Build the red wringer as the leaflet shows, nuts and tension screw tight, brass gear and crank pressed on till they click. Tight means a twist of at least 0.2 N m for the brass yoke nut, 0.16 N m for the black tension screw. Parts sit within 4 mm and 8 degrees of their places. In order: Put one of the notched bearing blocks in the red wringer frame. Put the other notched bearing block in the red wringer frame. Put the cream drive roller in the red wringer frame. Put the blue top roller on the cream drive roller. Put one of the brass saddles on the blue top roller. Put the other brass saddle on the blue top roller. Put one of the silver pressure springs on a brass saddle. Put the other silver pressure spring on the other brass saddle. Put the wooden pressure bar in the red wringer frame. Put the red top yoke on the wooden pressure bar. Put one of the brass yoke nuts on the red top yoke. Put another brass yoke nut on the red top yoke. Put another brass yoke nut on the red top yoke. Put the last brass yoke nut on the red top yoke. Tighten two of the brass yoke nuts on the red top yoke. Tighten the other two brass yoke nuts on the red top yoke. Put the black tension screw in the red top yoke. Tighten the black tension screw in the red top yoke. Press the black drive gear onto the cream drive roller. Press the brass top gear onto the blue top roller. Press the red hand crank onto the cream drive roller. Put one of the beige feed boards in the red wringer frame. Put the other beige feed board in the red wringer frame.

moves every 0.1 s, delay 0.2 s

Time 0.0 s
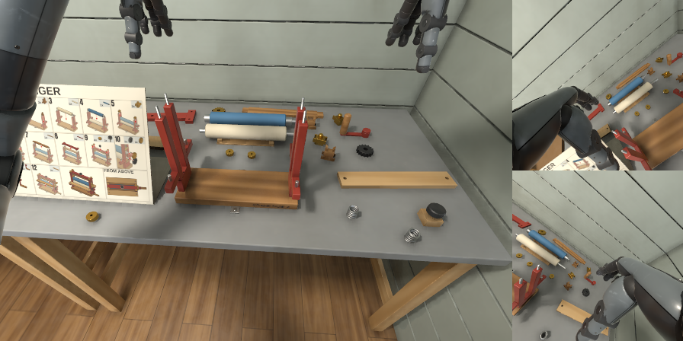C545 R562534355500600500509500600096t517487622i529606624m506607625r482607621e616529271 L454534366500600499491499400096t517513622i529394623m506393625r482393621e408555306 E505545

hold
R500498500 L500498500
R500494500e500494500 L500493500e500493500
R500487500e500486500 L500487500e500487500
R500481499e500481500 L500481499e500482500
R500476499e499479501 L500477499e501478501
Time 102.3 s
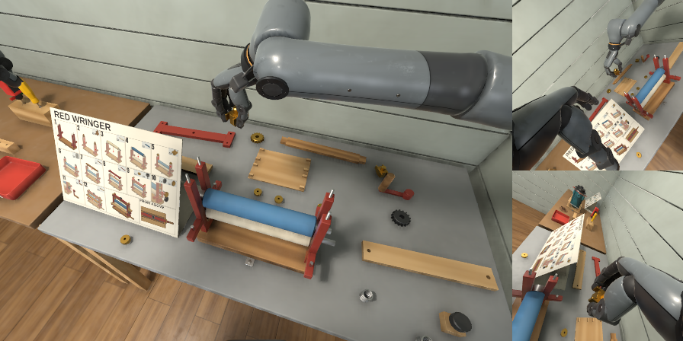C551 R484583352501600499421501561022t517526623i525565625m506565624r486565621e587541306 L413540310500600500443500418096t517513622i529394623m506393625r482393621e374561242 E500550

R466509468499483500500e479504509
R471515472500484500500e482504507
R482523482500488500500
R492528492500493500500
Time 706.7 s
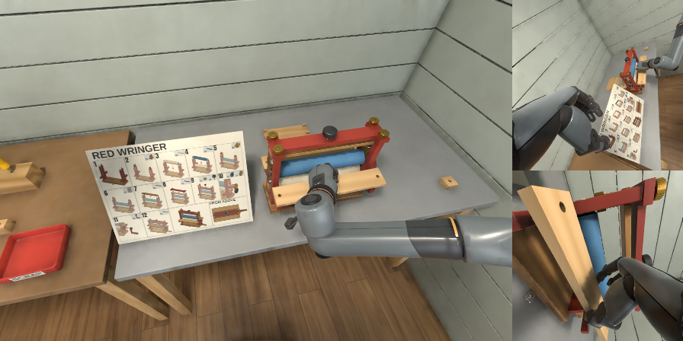C551 R554643354563571532482474595032t515514623i526579625m506545564r486543557e605581284 L413541312500600500443500418037t517480624i526426625m506426625r487460567e386522210 E500550

hold
hold
R500502503
R500505507499500501500
R500506508
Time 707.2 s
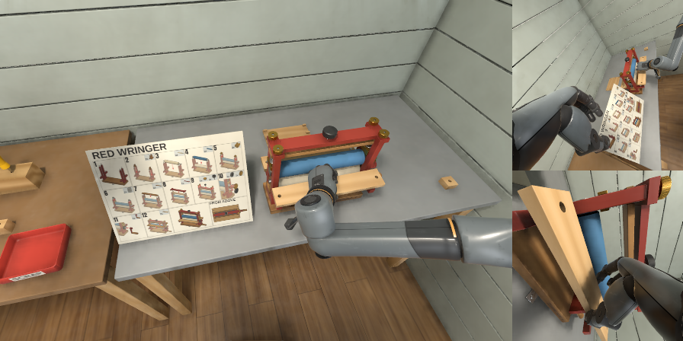C551 R554643354563571532482474595032t515514623i526579625m506545564r486543557e605580284 L413541312500600500443500418037t517480624i526426625m506426625r487460567e386522210 E500550

R500505507500501501500
R499503504
R500501501
hold
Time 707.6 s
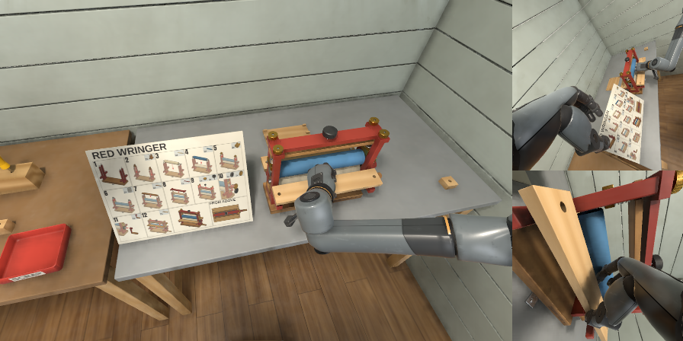C551 R554645358562572531483474595032t515514623i526579625m506545564r486543557e604581284 L413541312500600500443500418037t517480624i526426625m506426625r487460567e386522210 E500550

hold
hold
R500501500
R500503499t506529494
R500504499
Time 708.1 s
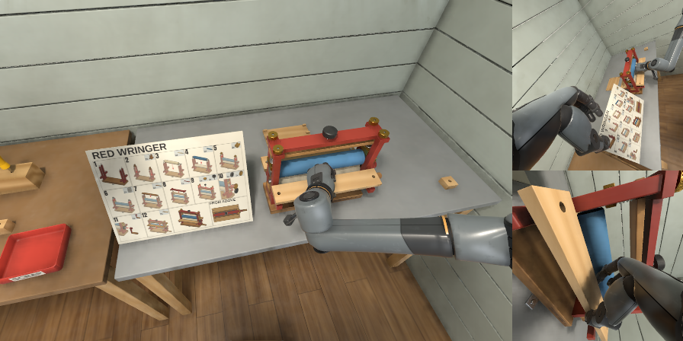C551 R554646358562572531483474595032t515514623i526579625m506545564r486543557e604582284 L413541312500600500443500418037t517480624i526426625m506426625r487460567e386522210 E500550

R500503500
R500503500
R500503499
hold
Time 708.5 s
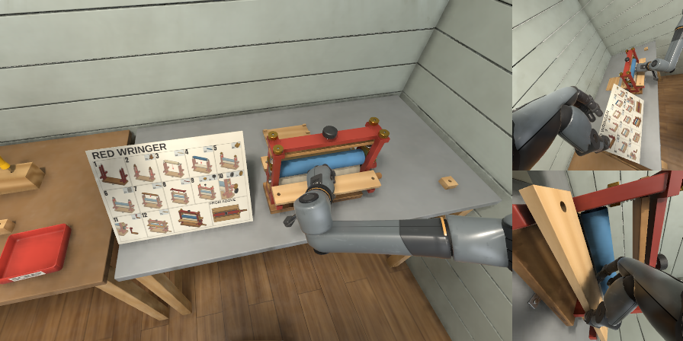C551 R554648358562572531483474595032t515514624i526579625m506545564r486543557e603583284 L413541312500600500443500418037t517480624i526426625m506426625r487460567e386522210 E500550

hold
hold
R500501500498500500500
R499502501497500500500e498497504
R499502501496500500500
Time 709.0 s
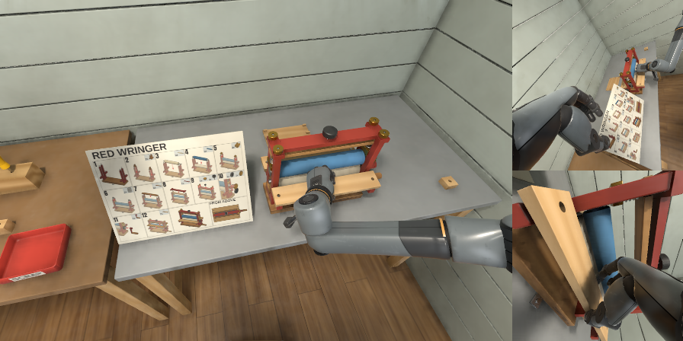C551 R554649358562572531483474595032t515514624i526579625m506545564r486543557e603583284 L413541312500600500443500418037t517480624i526426625m506426625r487460567e386522210 E500550

R499501501496500500500
R500502501496500499500
R500504501496501499500
R500506501495501499500
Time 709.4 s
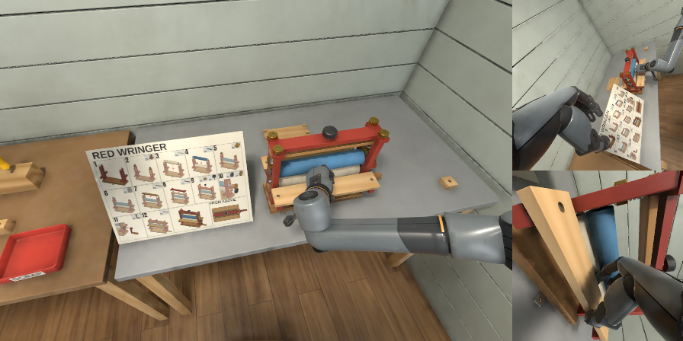C550 R554649358562574527483479596032t515514624i526579625m506545564r486543557e603582286 L413541312500600500443500418037t517480624i526426625m506426625r487460567e386522210 E500550

R500507502495500499500t504522496i498477495
R501506501t502507499i499492499
R501502499498501499500t500499500i500501500
Rt501499500
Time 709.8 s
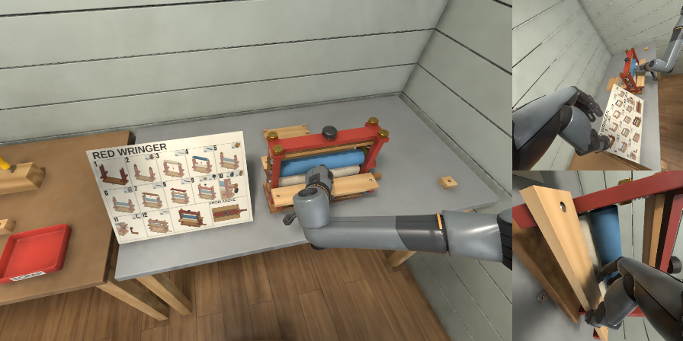C550 R553651359563574524482484597032t515514623i526579625m506545564r486543557e602582286 L413541312500600500443500418037t517480624i526426625m506426625r487460567e386522210 E500550

Rt501498500i500501500
Rt501498500i500501500
Rt501494500i501504500m500500502r500499501
Rt501496500i500504500m500499505r500499505
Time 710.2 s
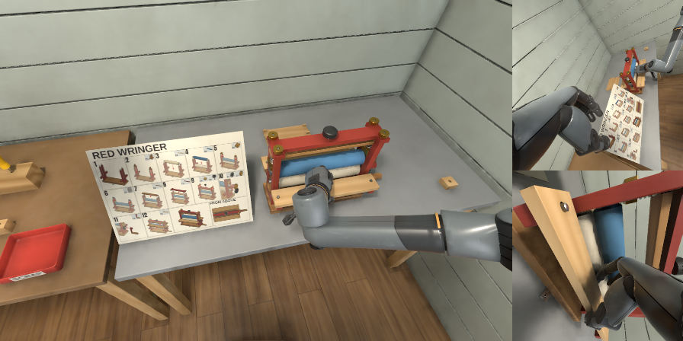C551 R554651358563574522483485597035t515512623i527582625m506545564r486543557e602582286 L413541312500600500443500418037t517480624i526426625m506426625r487460567e386522210 E500550

Ri500504500m500500506
R500498500t501500500m500500506r500499505
R500493500m500500506r500499505
R500487500i500502499
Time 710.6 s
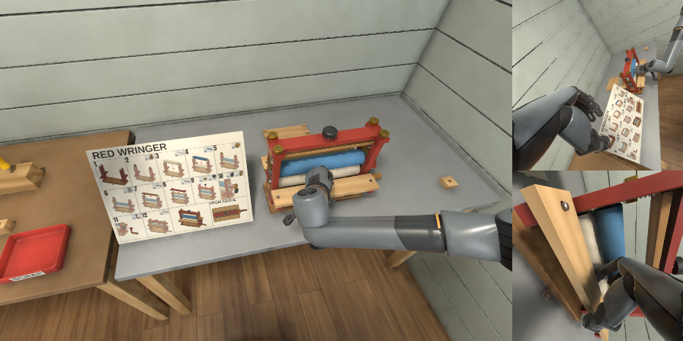C551 R554651358563574522483486597041t516508623i527586625m506544570r487542562e602582286 L413541312500600500443500418037t517480624i526426625m506426625r487460567e386522210 E500550

R501483495m500500503r500499504
R502481490
R503481482i500501500m500500501
R504477477i500497500e514487492
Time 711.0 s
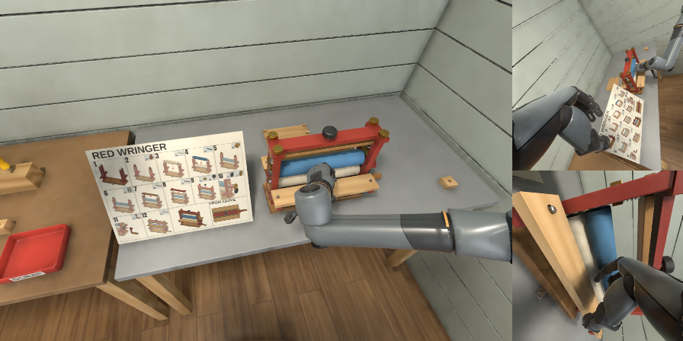C551 R554645355563574522483485597041t517508623i527587624m506544574r487540566e605580285 L413541312500600500443500418037t517480624i526426625m506426625r487460567e386522210 E500550

R506471474e516483491
R506466471e518482488
R507465467e517482486
R507466466
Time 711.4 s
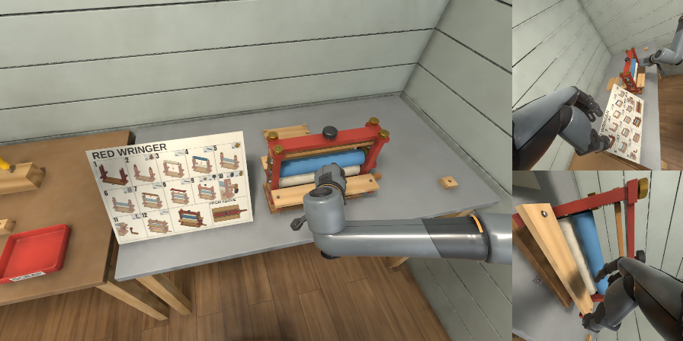C551 R557632344563574523482485597040t517508623i527585624m506544575r487540567e612573280 L413541312500600500443500418037t517480624i526426625m506426625r487460567e386522210 E500550

R506471469
R506477473
R504485481e507496489
R500491489e504519483
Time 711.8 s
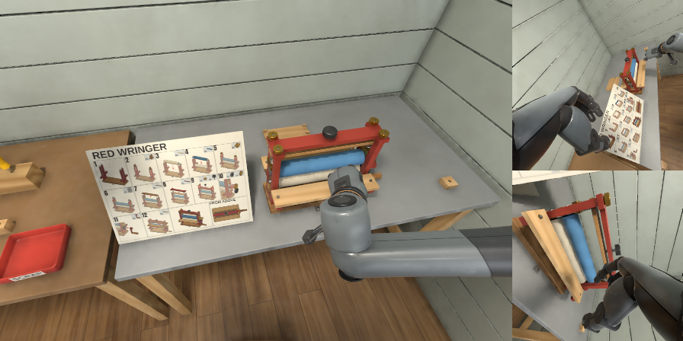C551 R559620330563574523483485597040t517508623i527584624m506544575r487540567e619566273 L413541312500600500443500418037t517480624i526426625m506426625r487460567e386522210 E500550

R501494493e500539472
R503497495e499531476
hold
hold
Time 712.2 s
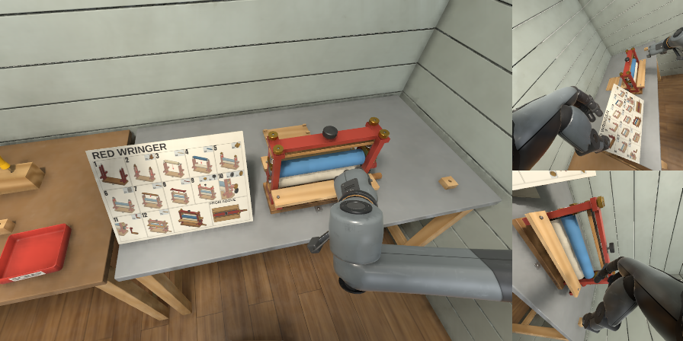C551 R560616326563574522483486597040t517508623i527584624m506544575r487540567e620576264 L413541312500600500443500418037t517480624i526426625m506426625r487460567e386522210 E500550

hold
hold
hold
hold
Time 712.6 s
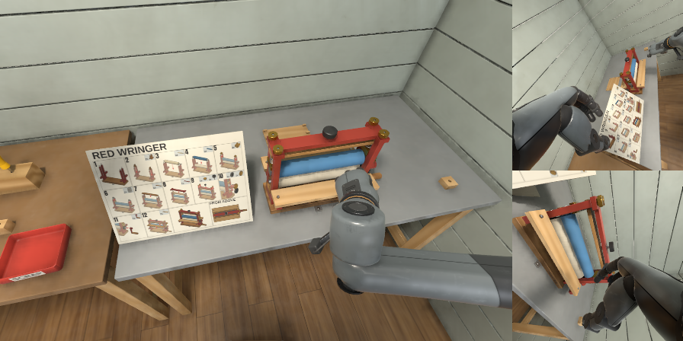C551 R560617326563574522483486597040t517508623i527584624m506544575r487540567e620577263 L413541312500600500443500418037t517480624i526426625m506426625r487460567e386522210 E500550

hold
hold
hold
hold
hold
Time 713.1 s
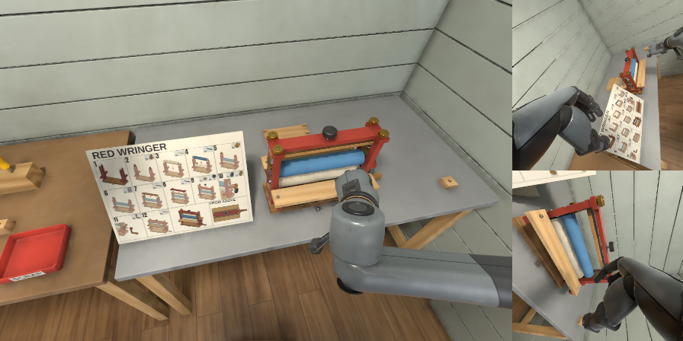C551 R560617327563574522483485597040t517508623i527584624m506544575r487540567e619577264 L413541312500600500443500418037t517480624i526426625m506426625r487460567e386522210 E500550

hold
hold
hold
hold
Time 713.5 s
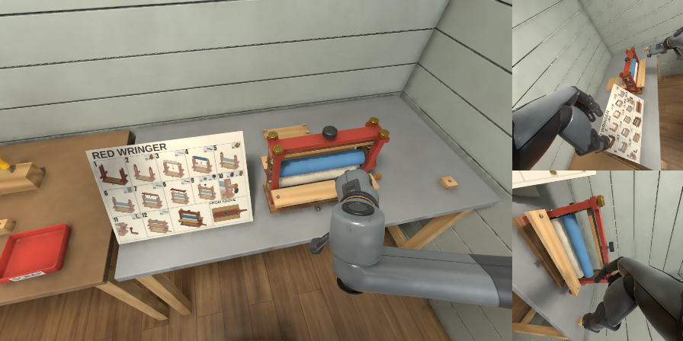C551 R560616327563574522483485597040t517508623i527584624m506544575r487540567e620577264 L413541312500600500443500418037t517480624i526426625m506426625r487460567e386522210 E500550

hold
hold
hold
hold
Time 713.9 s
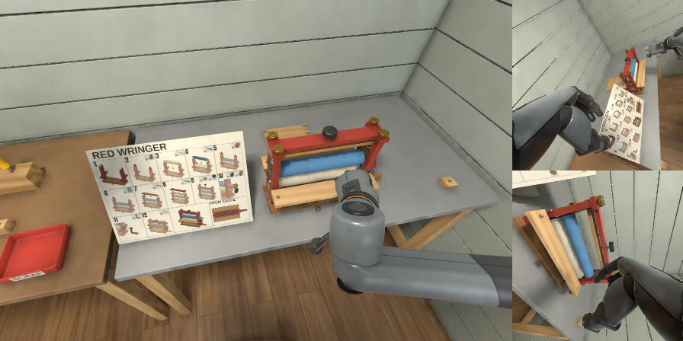C551 R560616327563574522483485597040t517508623i527584624m506544575r487540567e620577264 L413541312500600500443500418037t517480624i526426625m506426625r487460567e386522210 E500550

done
